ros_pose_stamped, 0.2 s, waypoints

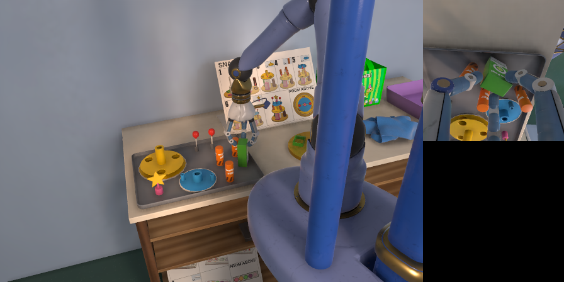R 475 -35 98, 0 0 -100, -75 67 0, 41, tips 0 -28 147, 25 15 146, -24 14 147. Base. Camera -363 517 711, 76 -39 -52, -50 -86 -7
pose: {position: {x: 0.4749, y: -0.0355, z: 0.0984}, orientation: {x: -0.408, y: 0.913, z: 0.000, w: 0.001}}
gripper: {position: 0.0409}
thumb: {thumb_x: 0.0000, thumb_y: -0.0281, thumb_z: 0.1467}
index: {index_x: 0.0254, index_y: 0.0146, index_z: 0.1464}
middle: {middle_x: -0.0239, middle_y: 0.0144, middle_z: 0.1469}
base: {forward: 0.0000, left: 0.0000, turn_left: 0.000}

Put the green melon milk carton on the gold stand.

pose: {position: {x: 0.4750, y: -0.0355, z: 0.0882}, orientation: {x: -0.408, y: 0.913, z: -0.001, w: 0.002}}
gripper: {position: 0.0207}
thumb: {thumb_x: 0.0000, thumb_y: -0.0231, thumb_z: 0.1467}
index: {index_x: 0.0223, index_y: 0.0131, index_z: 0.1464}
middle: {middle_x: -0.0189, middle_y: 0.0114, middle_z: 0.1469}
base: {forward: 0.0002, left: 0.0001, turn_left: 0.000}
